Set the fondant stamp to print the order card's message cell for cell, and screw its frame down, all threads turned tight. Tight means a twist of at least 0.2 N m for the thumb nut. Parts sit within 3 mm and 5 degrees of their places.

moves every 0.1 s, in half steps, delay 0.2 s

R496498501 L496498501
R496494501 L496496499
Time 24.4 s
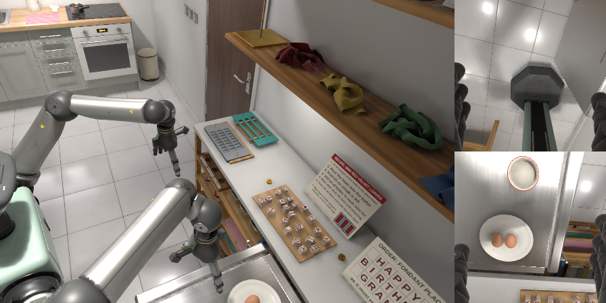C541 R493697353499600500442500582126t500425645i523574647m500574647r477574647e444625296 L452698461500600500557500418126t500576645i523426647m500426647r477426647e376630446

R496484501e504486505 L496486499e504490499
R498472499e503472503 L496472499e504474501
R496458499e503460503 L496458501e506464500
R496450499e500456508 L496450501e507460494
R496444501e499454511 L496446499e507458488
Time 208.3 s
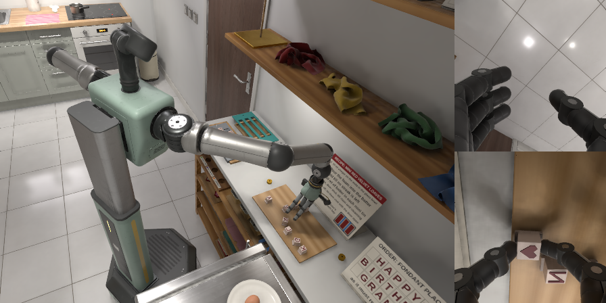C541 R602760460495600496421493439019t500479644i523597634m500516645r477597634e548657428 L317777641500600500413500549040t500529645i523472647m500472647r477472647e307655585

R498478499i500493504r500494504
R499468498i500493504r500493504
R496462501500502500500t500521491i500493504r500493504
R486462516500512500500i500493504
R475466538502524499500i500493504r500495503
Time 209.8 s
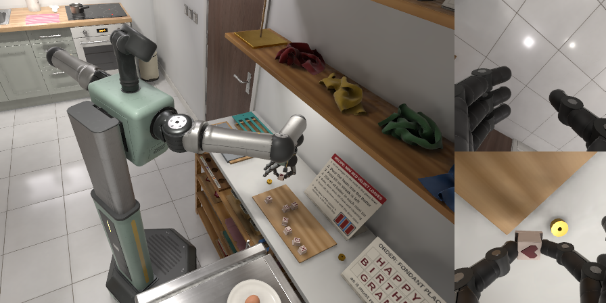C541 R576749501494600501403494525018t500480644i523579645m500516645r477581644e550654437 L317777641500600500413500549040t500529645i523472647m500472647r477472647e307655585

R435498600501568502500
R435498602500568500500
R435500600502566499500e498496588
R435498602502568501500e493492591
R437498599502568501500e486498596
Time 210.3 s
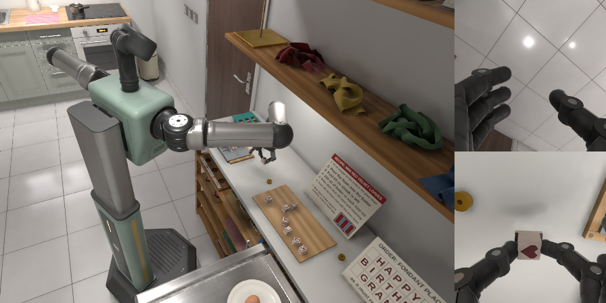C541 R559749529497600504437495577018t500480644i523579645m500516645r477581644e552655457 L317777642500600500413500549040t500529645i523472647m500472647r477472647e307655585

R437500599501566502500e479496602
R435496602501566502500e469496611
R437498599500568500500e462496608
R435500602500568500500e451500612
R437500599500566500500e438494611
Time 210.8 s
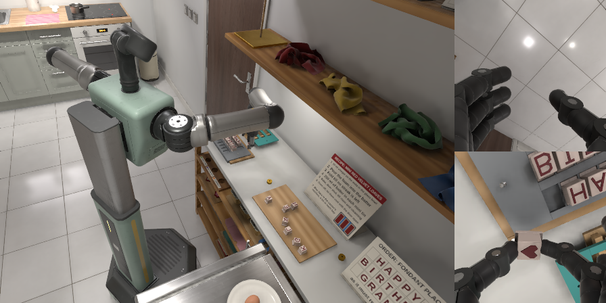C541 R541749558500600506494495600018t500480644i523579645m500516645r477581644e547653484 L317777642500600500413500549040t500529645i523472647m500472647r477472647e307655585

R435498600500568500500e426498612
R437496599502566499500e421512603
R445500584502556499500e425518586
R455504569501548502500
R469506546500534500500
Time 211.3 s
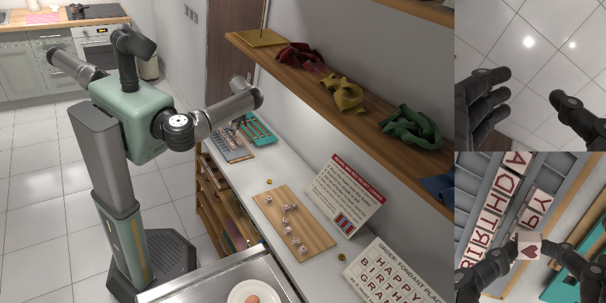C541 R524749586505600504554494584018t500480644i523579645m500516645r477581644e530654514 L317777642500600500413500549040t500529645i523472647m500472647r477472647e307655585

R480510526502520499500
R493508510502510499500
hold
hold
hold
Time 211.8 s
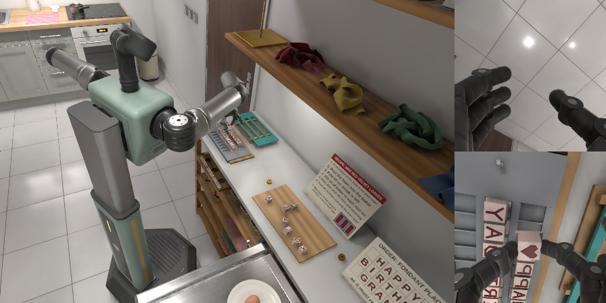C541 R516751599505600502576494565018t500480644i523579645m500516645r477581644e517658526 L317777642500600500413500549040t500529645i523472647m500472647r477472647e306655585

hold
hold
R501498496
R502498493
hold
hold
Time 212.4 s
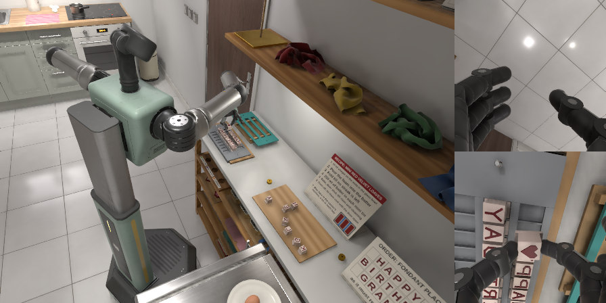C541 R516751599506600503576494565018t500480644i523579645m500516645r477581644e517658526 L317777642500600500413500549040t500529645i523472647m500472647r477472647e307655585

hold
R499502498496508501500
R502510499490516503500
R500516500487512504500
R501522496482506503500
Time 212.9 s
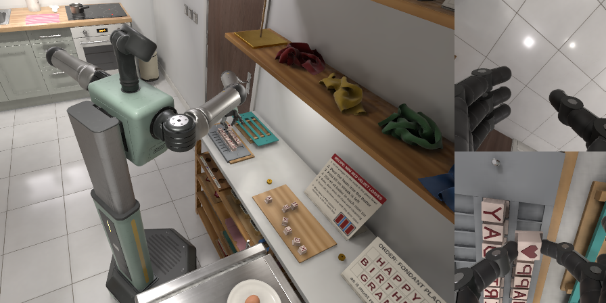C541 R516752598505600500578496562018t500480644i523579645m500516645r477581644e516659526 L317777641500600500413500549040t500529645i523472647m500472647r477472647e307655585

R499516496486502502500e386542553
R496508501e421532531
R502506499499500498500e460518513
R503508495e479512506
R502508493e494504502
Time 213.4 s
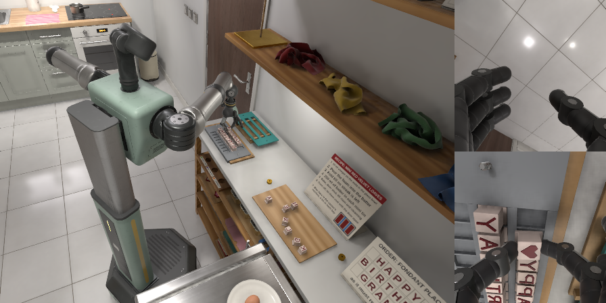C541 R516756600503599490581504558018t500480644i523579645m500516645r477581644e494667537 L317777642500600500413500549040t500529645i523472647m500472647r477472647e307655585

R499516488502502501500e528496490
R499506490508502500500t500520492i500499500m500472486e562490476
R501502489515500500500t500509497m500487495e594498457
R503502489520498498500t500499500i500501500m500500501e610504440
R502498491518500499500i500501500m500501500
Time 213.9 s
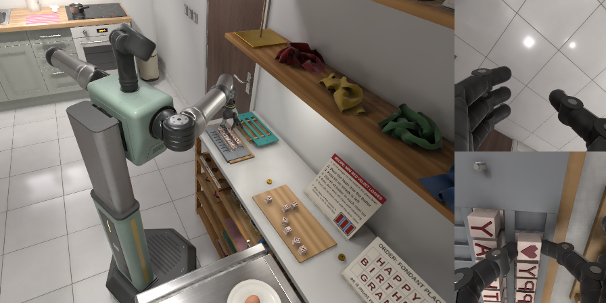C541 R516758599504600493581501558018t500480644i523578645m500516645r477581644e499666535 L316777641500600500413500549040t500529645i523472647m500472647r477472647e307655585

R500498494m500501500
R501498496502500499500t500499500
R501496498t500498500m500501500
R501494498t500496500m500502500
Rt500496500m500503500
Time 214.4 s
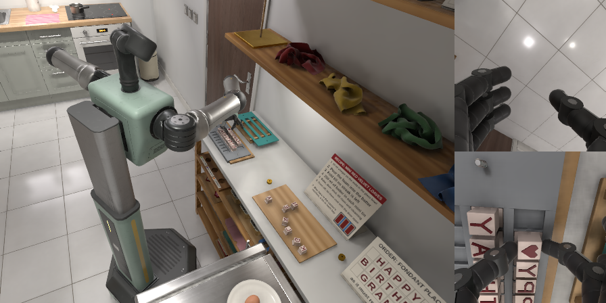C541 R517758599505600503581495558022t500478644i523579645m500518645r477581644e516666526 L317777642500600500413500549040t500529645i523472647m500472647r477472647e307655585

Rm500502500
R501498496m500501500
hold
hold
hold
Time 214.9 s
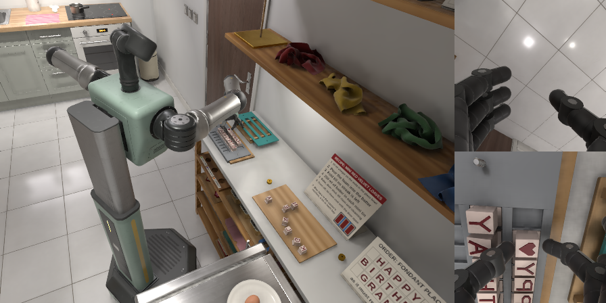C541 R517758599505600503581494558028t500475644i523579645m500521646r477581644e516666526 L317777642500600500413500549040t500529645i523472647m500472647r477472647e307655585

R499492496
R501482496
R501474496t500501500
R500468494t500499500i500508495m500503500r500508495e501478498
R509472479502494499500t500499501i500513492m500504501r500512493e523468485
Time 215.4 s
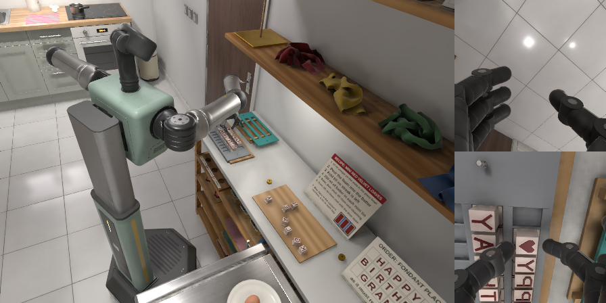C541 R517756599505600503581494558028t500474644i523579645m500521646r477581644e517665525 L317777642500600500413500549040t500529645i523472647m500472647r477472647e307655585

R520480459502488499500t500498501i500514492m500504501r500513492e543468467
R534488436501480502500i500515490m500503501r500511492e561476450
R543496417501474502500i500511492r500510492
R549496409500472500500
R550498407500470500500i500504496m500501500r500507494
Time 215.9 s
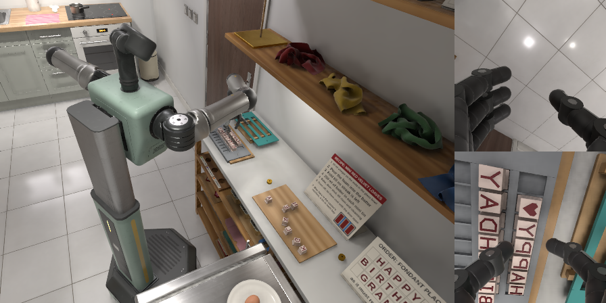C541 R522751589504600504574494567034t500473645i523597634m500525647r477595636e527658517 L317777642500600500413500549040t500529645i523472647m500472647r477472647e307655585

R549498407500470500500
R549498407500472500500i500502498e544484419
R550498405499472498500
R550500405499470498500i500502498
R550500405498470501500i500504496
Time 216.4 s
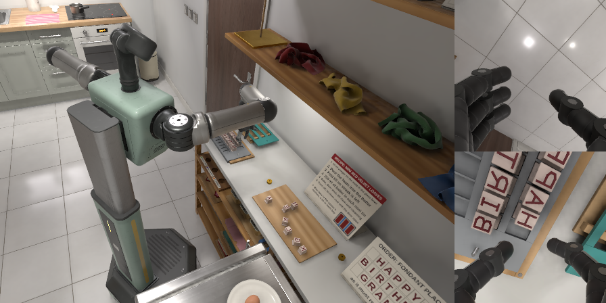C541 R536751564503600505553494585035t500473645i523599632m500526647r477602630e544655493 L317777642500600500413500549040t500529645i523472647m500472647r477472647e307655585

R552498406498470501500
R550498407500470500500i500503498
R550500405500470500500e511492414
R551500402500470500500i500504496e506492411
R550498405499472498500i500502498e501494415
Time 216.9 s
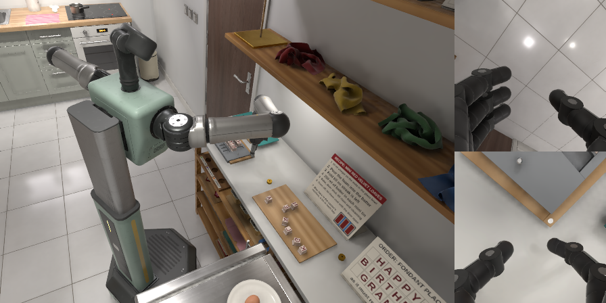C541 R550751539501600506526494596035t500473645i523600632m500526647r477602629e551653468 L317777642500600500413500549040t500529645i523472647m500472647r477472647e307655585

R552498404499472498500
R550498407500470500500
R550500407500470500500
R550500405499470498500
R550500405498470499500
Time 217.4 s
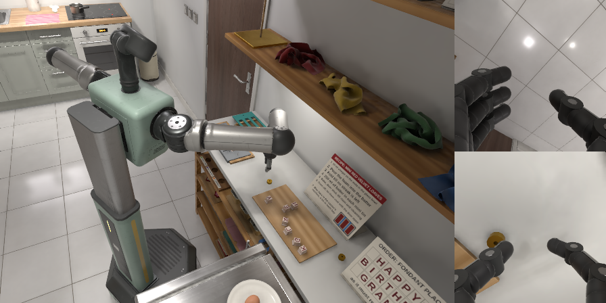C541 R564751513500600506499494600035t500473645i523602629m500526647r477602629e551653443 L317777641500600500413500549040t500529645i523472647m500472647r477472647e307656585

R550500407498470499500
R549500407500472500500
R548500405500472500500
R550498405499470498500
R550498405499470498500
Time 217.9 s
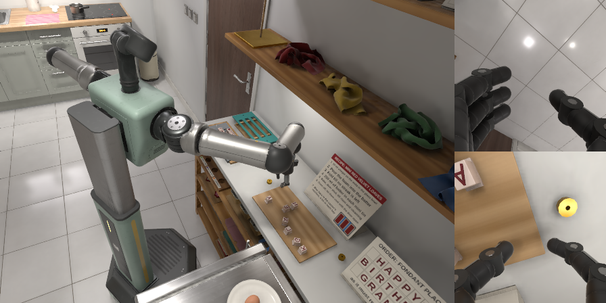C541 R577751488498600506472494596035t500473645i523602629m500526647r477602629e546656424 L317777641500600500413500549040t500529645i523472647m500472647r477472647e307656585

R544502415499472498500
R538506427499476498500
R528512446498482501500
R516514468498490501500
R506510486
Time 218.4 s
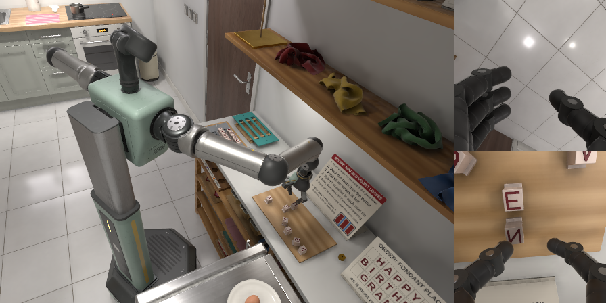C541 R589752466497600506449493586035t500473645i523602629m500526647r477602629e542658413 L317777641500600500413500549040t500529645i523472647m500472647r477472647e307656585

hold
hold
hold
hold
hold
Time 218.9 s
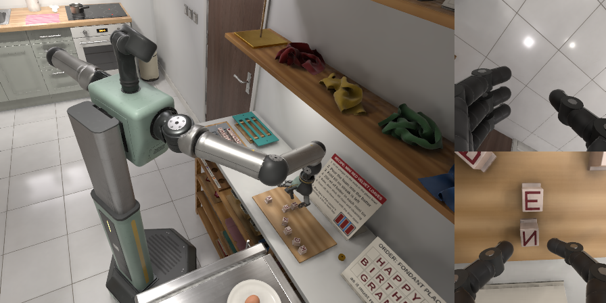C541 R591754464496600505446494584035t500473645i523602629m500526647r477602629e542659413 L317777641500600500413500549040t500529645i523472647m500472647r477472647e307656585

R498500501
hold
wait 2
R499508498500490500500t500502500m500497500
R499520498501484498500t500505499i500499501m500491498r500499500
R498524499501488498500t500501500i500501500m500499500r500500499e504498505
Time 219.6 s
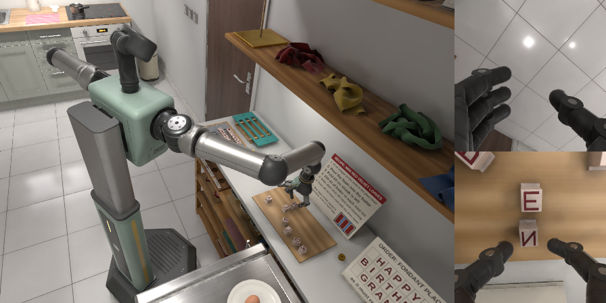C541 R591754464497600505446494584035t500473645i523602629m500526647r477602629e542659413 L317777641500600500413500549040t500529645i523472647m500472647r477472647e307656585

R497522497500494500500t500503500m500498500e505496509 Le503496503
R499516498t500503501m500497501
R500508500t500504501
R498502499t500504500m500495500
Rt500505500m500496500r500504496
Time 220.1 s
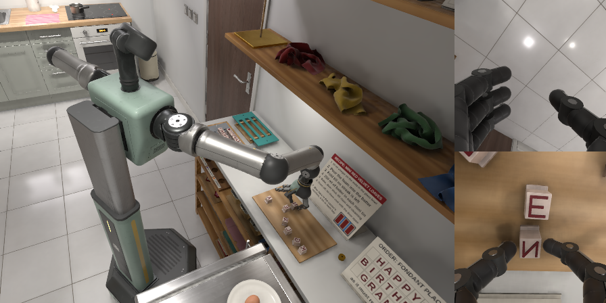C541 R591760464497600505439494579026t500477645i523602630m500520647r477598633e542659415 L317777641500600500413500549040t500529645i523472647m500472647r477472647e307655586

Rt500505499i500500499m500493498r500504497
R499498498t500513495i500498502m500480492r500501499
R499490498t500520491i500495504m500469484r500498502
R499478498i500494505m500472485r500493505
R498468499t500518493i500493505m500474487
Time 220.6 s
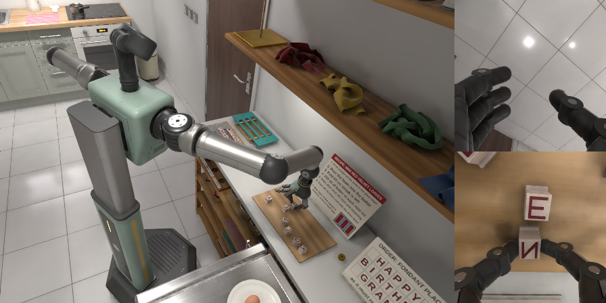C541 R591760464497600505439494579017t500481645i523599632m500515646r477600632e542659415 L317777641500600500413500549040t500529645i523472647m500472647r477472647e307655586

R497462503t500516493i500494505m500475488r500494505
R486462516t500516494i500494504m500476489r500493504
R474468532i500494504m500477489r500493504
R457480554t500515494r500493504
R442490573i500495503m500478490r500493504
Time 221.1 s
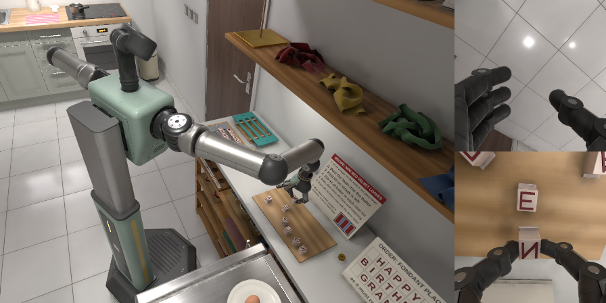C541 R589751466497600505439494579016t500481644i523590639m500515646r477590639e541658413 L317777641500600500413500549040t500529645i523472647m500472647r477472647e307655586

R436496583500502500500r500493504
R434498583r500494503
R434500583i500498501e519482545 Le500500500
R436500581i500498501r500497501
R437496580501502502500
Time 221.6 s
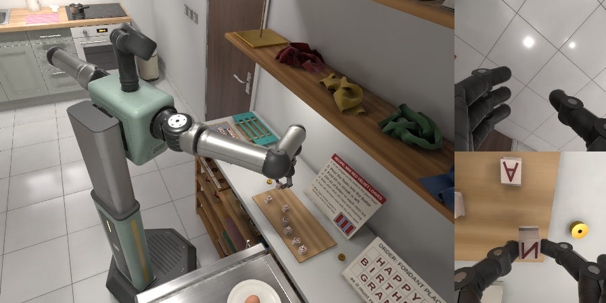C541 R573749487497600505440495580016t500481644i523585642m500515646r477580644e544657419 L317777641500600500413500549040t500529645i523472647m500472647r477472647e307655586

R434500581i500498501
R434500583e520488569
R436500581e517486574
R436496583502502499500e514490577
R436498581t500514495i500498501e509492585
